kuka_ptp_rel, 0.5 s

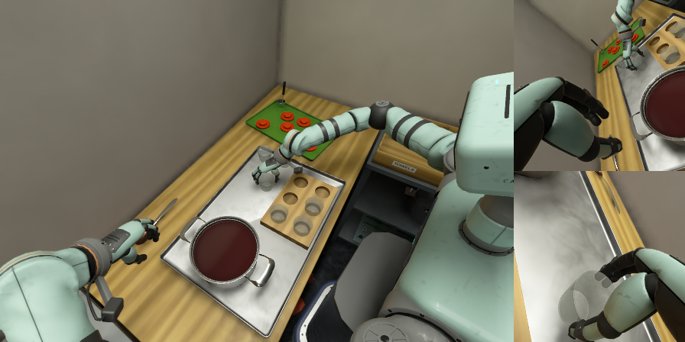R joints 76 51 -73 94 79 -52 36, 572 -88 47, 0 0 -100, 73 68 -1, 58, tips 13 5 105, 18 75 106, 4 75 106. L joints 59 83 -21 83 153 -99 -19, 521 358 308, 11 -15 -98, -37 91 -18, 27, tips 12 -19 105, 17 -58 105, 4 -59 105. Torso joints 200. Base. Camera 218 365 772, 43 -49 -76, -76 -65 -2

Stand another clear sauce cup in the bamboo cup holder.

R: PTP_REL {A1 2.61, A2 2.64, A3 0.84, A4 4.13, A5 2.78, A6 -3.28, A7 2.70}
R: GRIP(40.8)
R: SET_thumb({thumb_x 0.2, thumb_y 6.9, thumb_z 0.3})
R: SET_index({index_x 0.0, index_y -2.4, index_z 0.0})
R: SET_middle({middle_x 0.0, middle_y -2.5, middle_z 0.0})
L: PTP_REL {A1 -0.07, A2 0.07, A3 0.05, A4 0.08, A5 0.03, A6 0.04, A7 -0.01}
L: GRIP(26.2)
